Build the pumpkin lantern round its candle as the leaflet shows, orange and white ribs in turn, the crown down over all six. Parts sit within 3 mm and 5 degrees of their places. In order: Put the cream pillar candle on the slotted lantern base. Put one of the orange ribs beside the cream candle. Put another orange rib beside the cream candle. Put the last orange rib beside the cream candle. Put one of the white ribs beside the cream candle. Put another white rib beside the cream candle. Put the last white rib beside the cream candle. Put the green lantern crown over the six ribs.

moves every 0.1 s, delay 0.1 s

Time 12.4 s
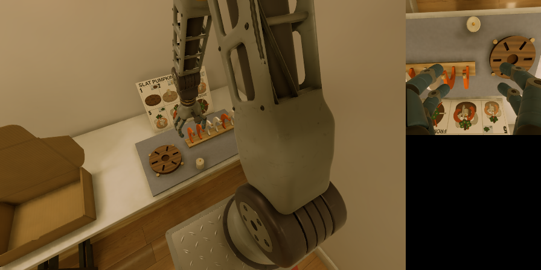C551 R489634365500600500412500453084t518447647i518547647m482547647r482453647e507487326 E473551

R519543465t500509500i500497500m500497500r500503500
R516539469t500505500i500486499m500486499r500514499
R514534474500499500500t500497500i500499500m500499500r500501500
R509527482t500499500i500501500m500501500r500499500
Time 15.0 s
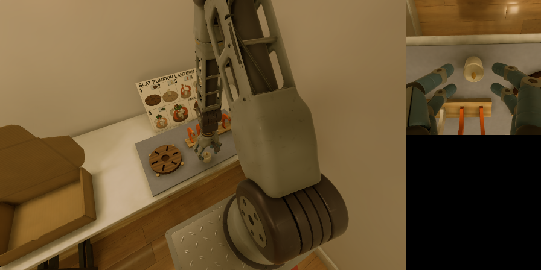C551 R507663355500600500412500452056t518464647i518536647m482536647r482464647e509506347 E473551

R499506501t500506500i500495500m500495500r500505500
R500506500t500506500i500494500m500494500r500506500
R500506500t500506500i500494500m500494500r500506500
R500506500t500506500i500494500m500494500r500506500
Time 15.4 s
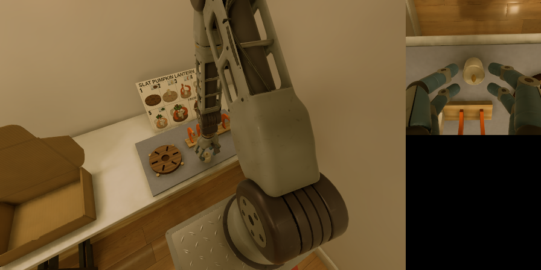C551 R507666355500600500412500452043t518471647i518530647m482530647r482470647e508508349 E473551

R500506500t500506500i500494500m500494500r500506500
R500506500t500506500i500494500m500494500r500506500
R500506500t500506500i500494500m500494500r500506500
R500506500t500506500i500494500m500494500r500506500
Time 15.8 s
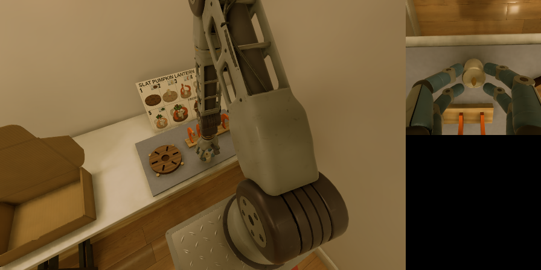C551 R507668355500600500412500452028t518479647i518523647m482523647r482477647e508510350 E473551

R500506499t500506500i500494500m500494500r500506500
R500505500t500501500i500499500m500499500r500506500
R500504500t500505498i500494498m500493498r500506498
Rt500510496i500487495m500486495r500513495
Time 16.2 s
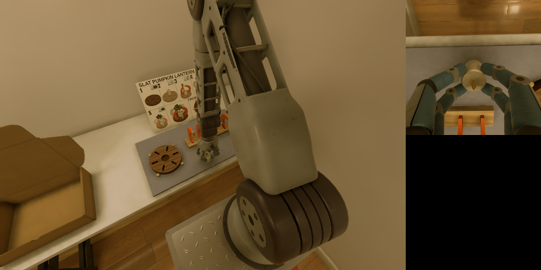C551 R507670355500600500412500452021t519483647i518519647m482520647r482482647e507513352 E473551

Rt500515494i500479491m500478491r500519491
Rr500519492
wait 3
R499491500r500519492
R495482500
